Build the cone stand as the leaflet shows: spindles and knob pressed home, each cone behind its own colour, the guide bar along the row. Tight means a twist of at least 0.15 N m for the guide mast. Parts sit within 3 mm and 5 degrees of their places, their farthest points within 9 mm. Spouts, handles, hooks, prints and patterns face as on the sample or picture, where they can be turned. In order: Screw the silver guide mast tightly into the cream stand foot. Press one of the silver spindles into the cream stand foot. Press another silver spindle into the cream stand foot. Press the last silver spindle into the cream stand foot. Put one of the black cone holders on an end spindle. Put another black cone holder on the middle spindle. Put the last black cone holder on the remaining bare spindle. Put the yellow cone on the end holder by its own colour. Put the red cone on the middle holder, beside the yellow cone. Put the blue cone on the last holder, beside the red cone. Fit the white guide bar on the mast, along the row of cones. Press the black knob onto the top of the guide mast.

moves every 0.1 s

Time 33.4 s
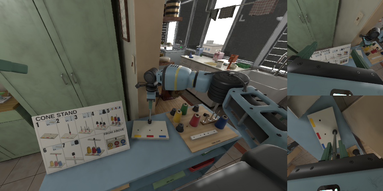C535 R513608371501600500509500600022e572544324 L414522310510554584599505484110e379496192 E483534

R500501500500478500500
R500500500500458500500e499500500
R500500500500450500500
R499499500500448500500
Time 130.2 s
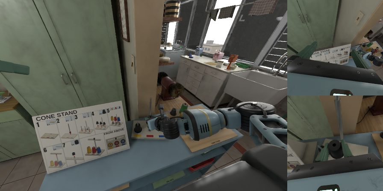C535 R510621358467554577592499540037e602569311 L414522310510554584599505484110e379496193 E483534

R500515500
R500521500
R500524500
R500525500
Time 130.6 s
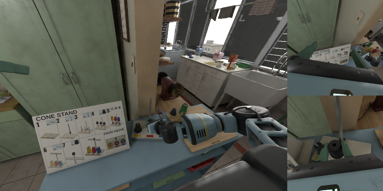C535 R510629358467554577592499540037e601574311 L414522310510554584599505484110e379496193 E483534

R500525500
R500524500
R500519500
R500514500
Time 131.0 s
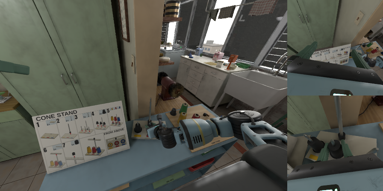C535 R510639358467554577592499540037e599579310 L414522310510554584599505484110e379496193 E483534

R500508500
hold
hold
hold
R500501500500500500517
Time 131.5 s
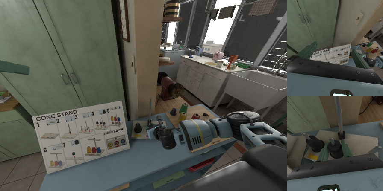C535 R510640358467554577592499540037e599580310 L414522310510554584599505484110e379496193 E483534

hold
hold
hold
hold
hold
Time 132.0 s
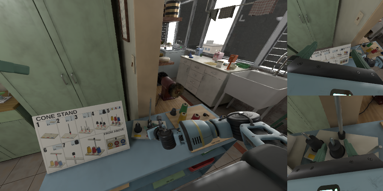C535 R510641358467554577592499540054e599580310 L414522310510554584599505484110e379496193 E483534

R500484500
R501468501500501500503e506481504
R506462504500504500500
R511467507500507500500
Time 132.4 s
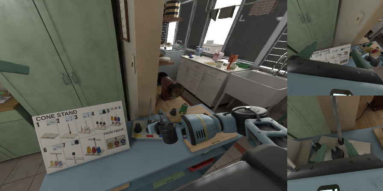C535 R512628359470554579593499536057e601574311 L414522310510553584599505484110e379496193 E483534

R519475511500510500500
R526482514500513500500
R533490517500516500500
R536495519500518500500
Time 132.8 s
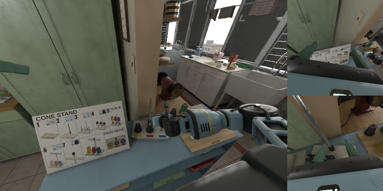C535 R524621366487554583599499516057e604570310 L414522310510554584599505484110e379496193 E483534

R538501522500519500500
R536505525499519500500
R535508526499519500500e497499502
R533509526500518500500
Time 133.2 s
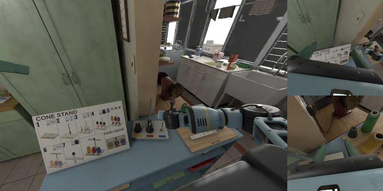C535 R541623376511554583599499487057e605570309 L414522310510553584599505484110e379496193 E483534

R533510527500518500500
R533511527499519500500
R531511528500519500500
R530512528500519500500
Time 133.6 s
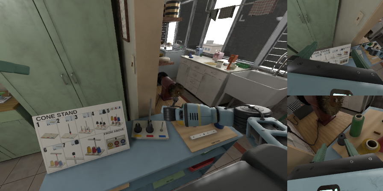C535 R555628388534554577591499459057e601572311 L414522310510554584599505484110e379496193 E483534

R529512528499518500500
R527511527499518500500
R521510522500515500500
R515508517500512500500
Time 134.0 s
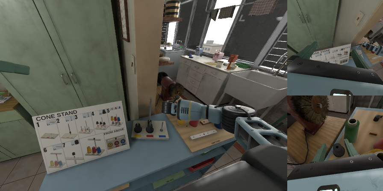C535 R565632398551555566580499440057e592576315 L414522310510554584599505484110e379496193 E483534

R509504509
hold
R500500500
hold
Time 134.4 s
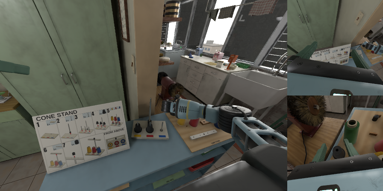C535 R567633400554555564576499435057e590576316 L414522310510554584599505484110e379496193 E483534

R500502500
R500511500
R501520500
R500524500e491508501
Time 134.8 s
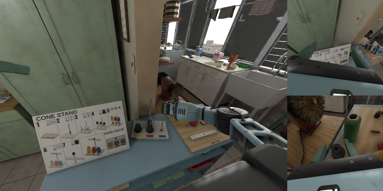C535 R568639400554555564577499436057e589579315 L414523310510554584599505484110e379496193 E483534

R500521500
R500512500
hold
hold
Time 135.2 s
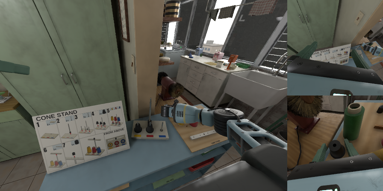C535 R568644400554555564577499436057e586581315 L414522310510554584599505484110e379496193 E483534

R500500500500500500497
hold
R500500500500500500497
hold
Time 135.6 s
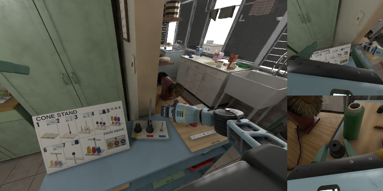C535 R568644400554555564577499436051e586581315 L414522310510554584599505484110e379496193 E483534

R500500500500500500497
hold
R500500500500500500497
hold
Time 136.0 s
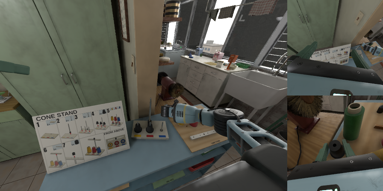C535 R568644400554555564577499436045e586581315 L414522310510554584599505484110e379496193 E483534

R500500500500500500497
hold
R500500500500500500497
hold
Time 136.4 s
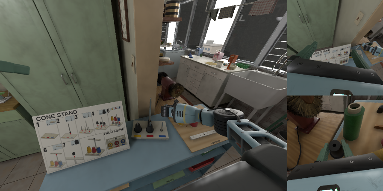C535 R568644400554555564577499436038e586581315 L414522310510554584599505484110e379496193 E483534

R500500500500500500497
hold
R500500500500500500497
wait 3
R499486499500499500500
R498473497500498500500
R495469492500494500500
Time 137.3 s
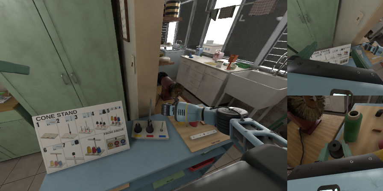C535 R567638400553555565578499437037e589578315 L414522310510554584599505484110e379496192 E483534

R491473486500490500500
R485474481500486500500
R481476476500484500500
R478478474500483500500
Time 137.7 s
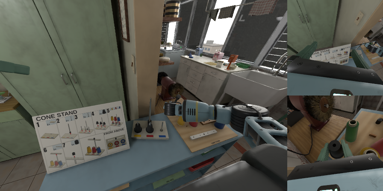C535 R561626392539555574588499453037e600572312 L414522310510554584599505484110e379496193 E483534

R477480473500482500500
R477482473500482500500
R477483473500482500500
R476484473500482500500
